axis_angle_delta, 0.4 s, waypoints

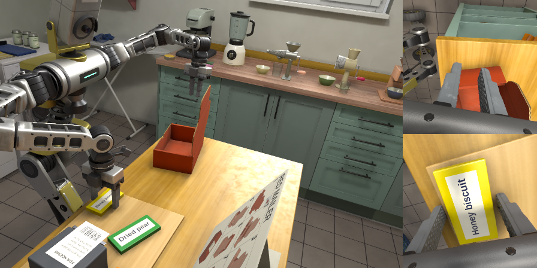R 357 -320 21, 1 0 -100, 99 -13 1, 68. L 439 273 181, 0 -14 -99, 97 -26 4, 24. Base. Camera 773 -940 648, -20 86 -47, 96 28 10

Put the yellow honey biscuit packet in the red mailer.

right position: 0.1 0.1 -0.1; rotation: -0.15 0.98 0.11 0.1; gripper: 6.1
left position: 0.0 0.0 0.0
base: 0.0 0.0 0.0
